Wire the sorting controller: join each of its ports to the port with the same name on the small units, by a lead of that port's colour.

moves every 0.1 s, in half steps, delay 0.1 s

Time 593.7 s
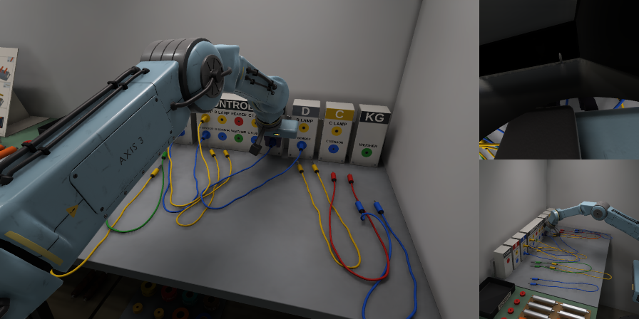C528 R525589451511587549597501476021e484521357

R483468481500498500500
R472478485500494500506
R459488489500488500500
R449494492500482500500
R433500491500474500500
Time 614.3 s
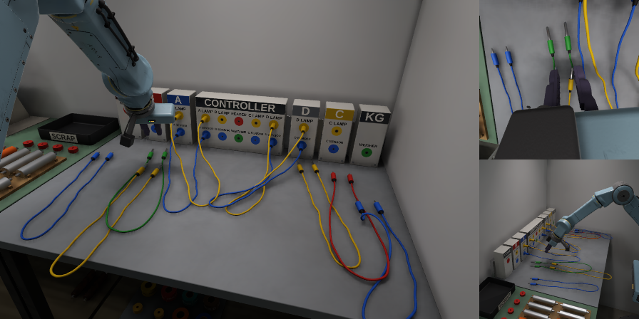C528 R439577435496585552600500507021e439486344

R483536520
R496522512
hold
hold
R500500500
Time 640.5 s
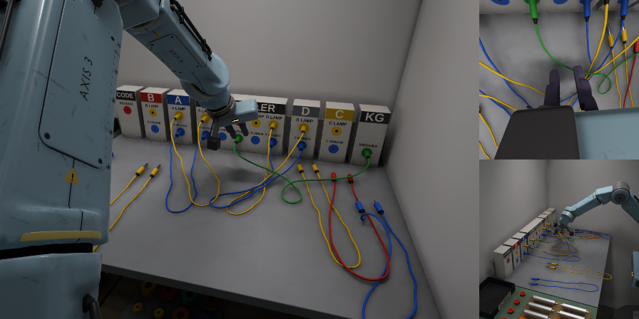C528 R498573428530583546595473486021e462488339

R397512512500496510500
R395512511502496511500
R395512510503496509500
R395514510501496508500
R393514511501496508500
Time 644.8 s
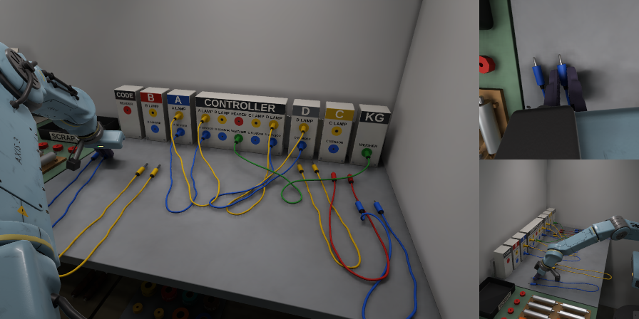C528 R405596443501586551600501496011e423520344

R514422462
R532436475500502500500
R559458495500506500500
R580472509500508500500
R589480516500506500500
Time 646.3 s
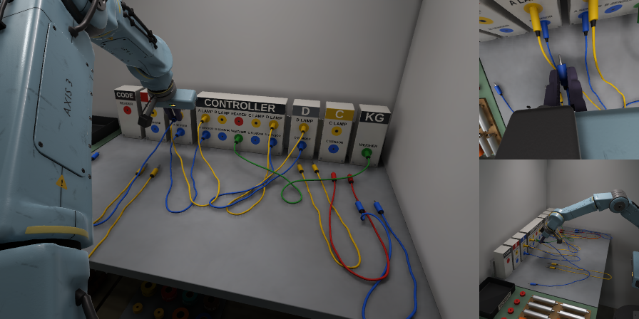C528 R460568446508586551598501482011e452496343

R584484518500508500500
R576498516500506500500
R562516516500504500500
R540536515
R522548514
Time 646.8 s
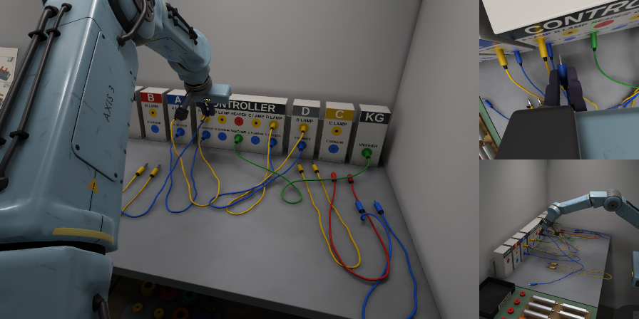C528 R481566450511586550597501476011e464500348

R512556512
R508558511
R509558509
R507554509e499538520
R505548509
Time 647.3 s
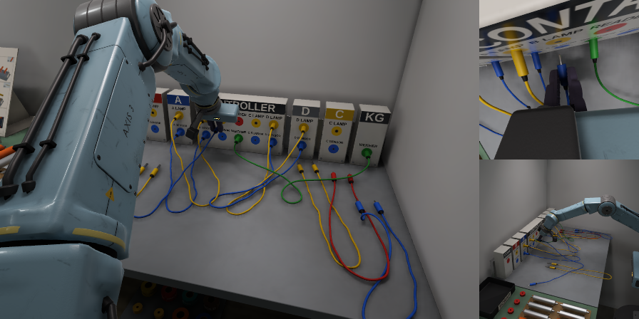C528 R486581454511586550597501476011e467509353

R503538507
R504522503
hold
hold
hold
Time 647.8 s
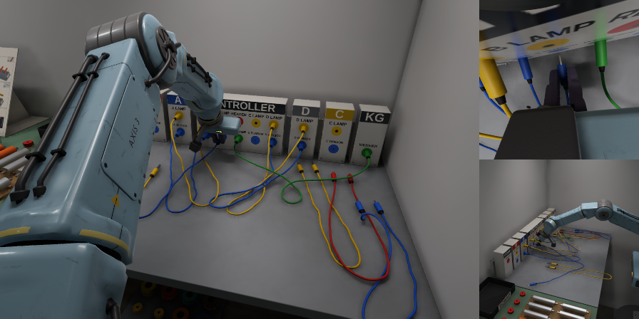C528 R486589455511586550597501476011e467514356

hold
R502498502
R501500506498502500500
R502500511
R502502511
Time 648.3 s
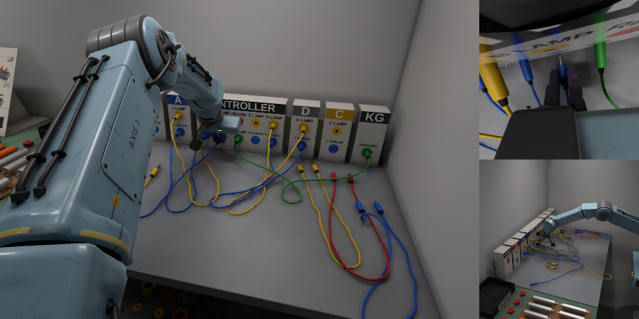C528 R487589456512586549597501475011e467515356

R504500511
R504500513
R504500513
R504502513
R504502513
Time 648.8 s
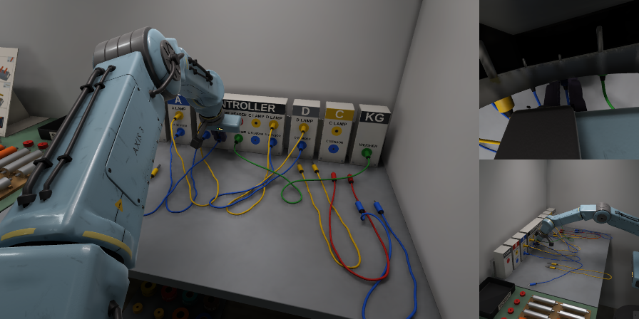C528 R487589459512587549597501475011e468519358

R504502515
R505502517
R505502517
R500504502500500500500
R502502502
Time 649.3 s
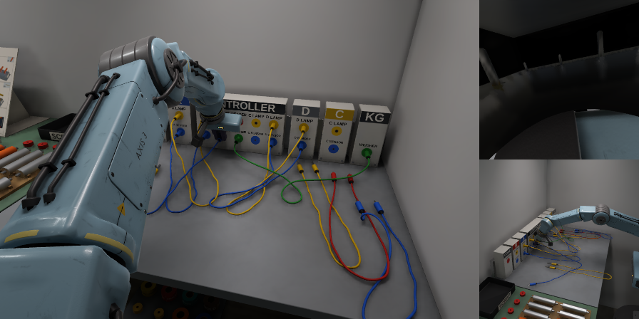C528 R487589460512587548597501474011e469521359

hold
hold
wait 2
R500500500
hold
hold
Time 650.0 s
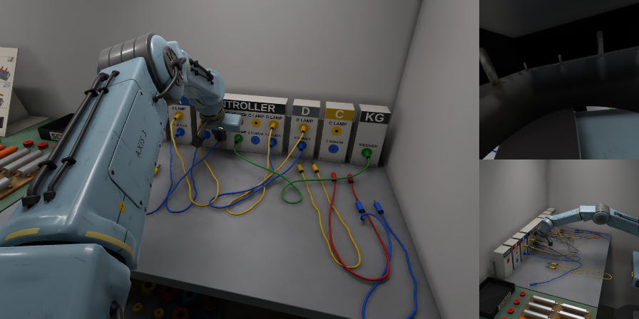C528 R487589460512587548597501475011e469521359

hold
hold
R500500500500500500510
R500500500500500500509
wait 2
R501494496
R498480489502500500500
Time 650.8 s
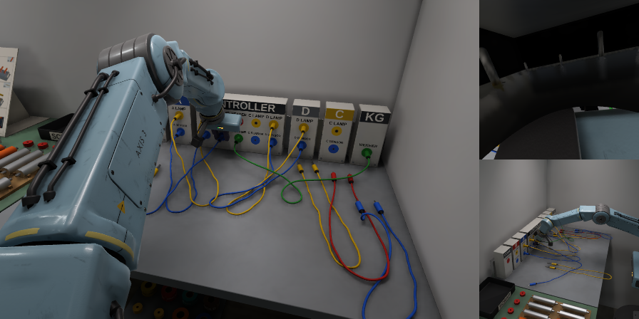C528 R487589460512587548597501475021e469521359

R493458479
R490434464
R485422455
R483422455
R477440464500498500500
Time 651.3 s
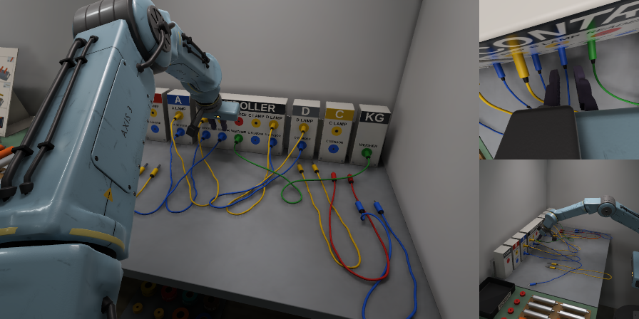C528 R485574451512586549597501475021e465502349

R467466477500494500500
R452492486498488500500
R427510488500484500500
R409518489500480500500
R398520490500478500500
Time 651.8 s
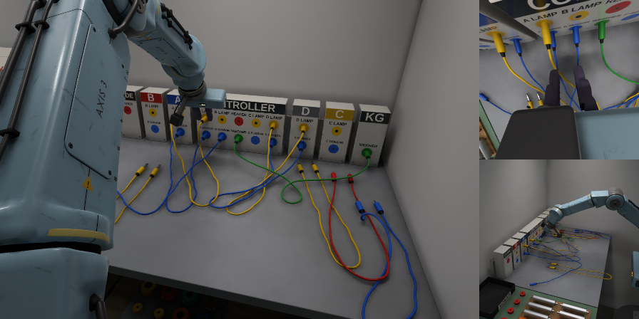C528 R474569446508586550598501482021e461496345

R398522490500478500500
R395522487500476500500
R395522487500476500500
R397522487502478500500
R397522487502478500500
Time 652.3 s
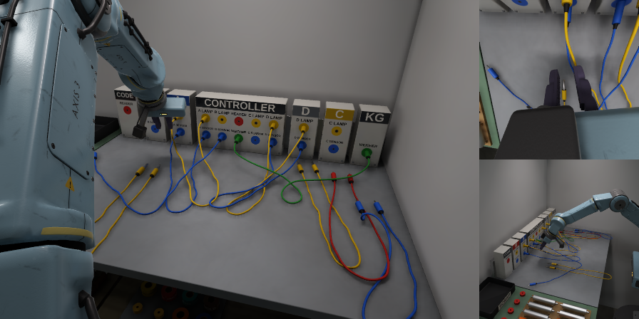C528 R446574442497586551600501504021e452496343

R395522487500478500500
R394522489500478500500
R397522487500478500500
R399522488500476500500
R405520489502478500500
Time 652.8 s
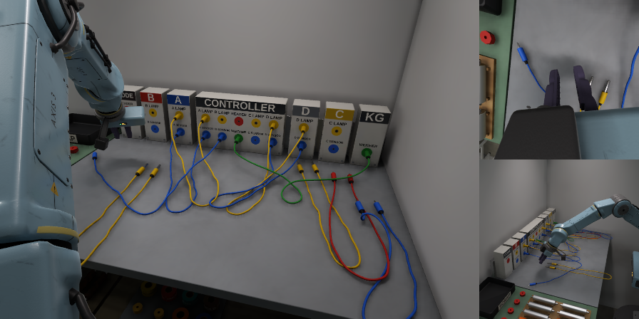C528 R417580439487586550597501525021e441500343

R418518491502482500500
R440512492500488500500
R466508495500492500500
R486502498
hold
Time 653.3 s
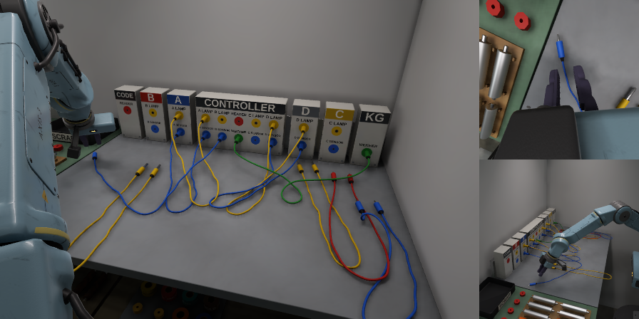C528 R398584436480585548592500539021e434506343

hold
R496512510
R493528519498502500500
R488544526
R485548530498502500500
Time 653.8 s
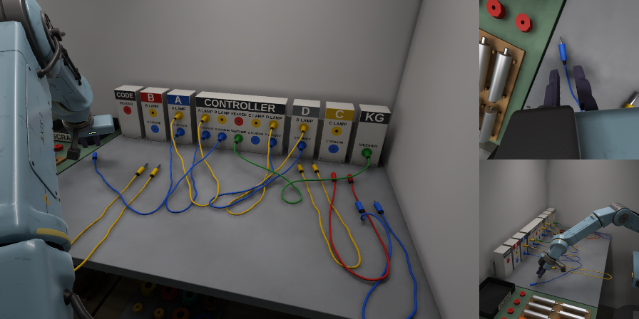C528 R397587438480586547592500538021e434509345

R490544527
R493532519
R496522514
R496520512
hold
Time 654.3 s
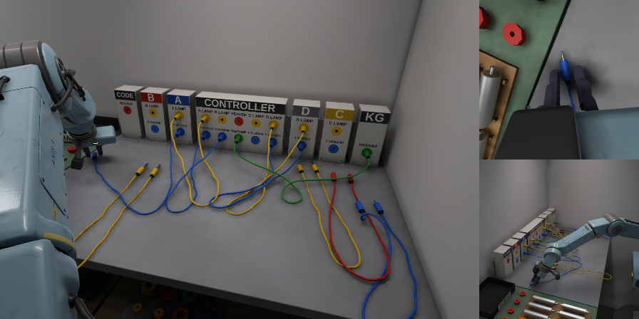C528 R394597444480586547593501538021e432523350

R500504502
R500502500500500500479
hold
hold
hold
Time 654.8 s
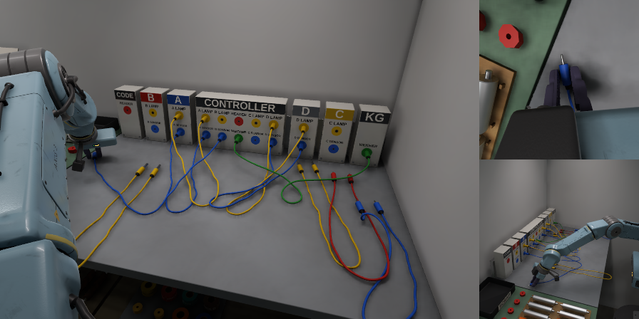C528 R394599445480586547593501538012e431525350

hold
hold
hold
hold
R503490494
R506476487
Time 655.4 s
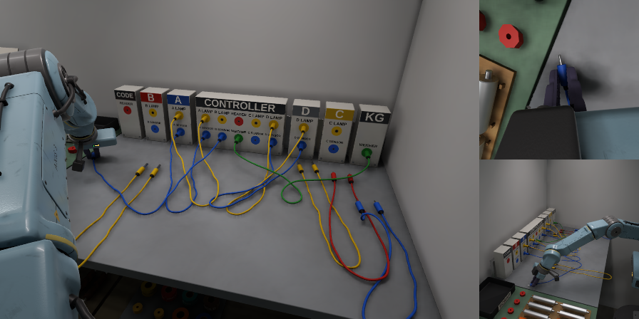C528 R394599445480586547593501538011e431525350

R507456479
R510446475
R510456477
R507470483
R501486492
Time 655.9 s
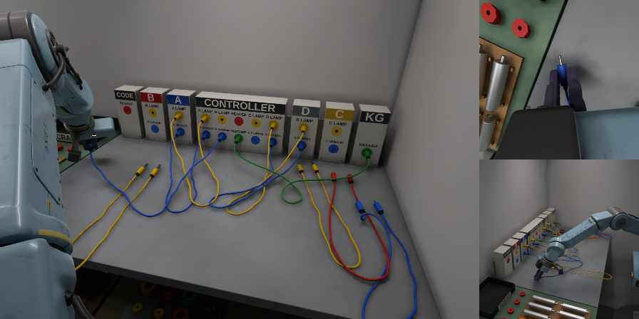C528 R397588439480586547593501538011e433512346

hold
hold
hold
B500501500
B500508500
B499521500
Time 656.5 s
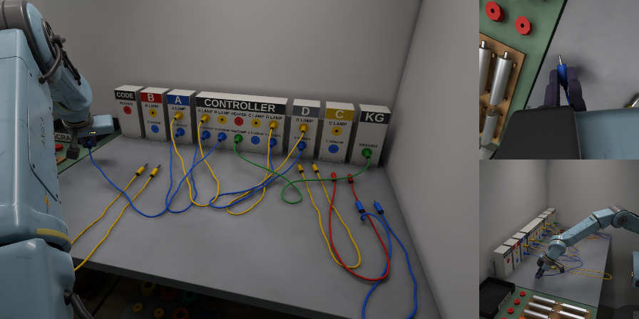C528 R397587438480586547593501538011e433510345

B499535500
B500546501
B500554501
B499556500
R500500500 B499554500
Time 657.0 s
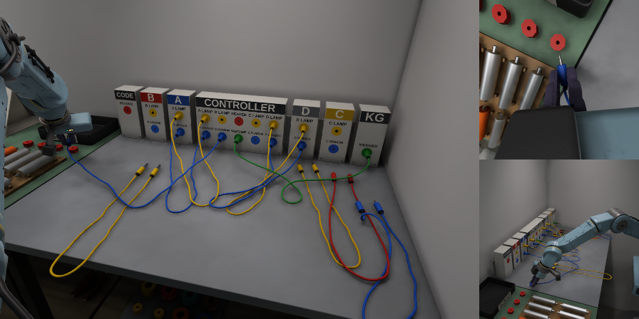C528 R377587443480586547593501538011e414510350

B500547500
B500536500
B500523500
hold
hold
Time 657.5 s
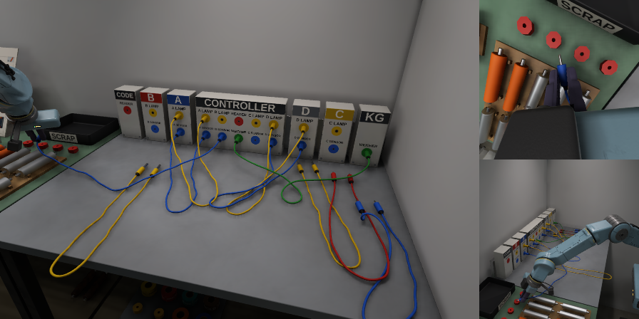C528 R355587448481586547593501538011e392510355

hold
hold
hold
hold
R520500503500504500500
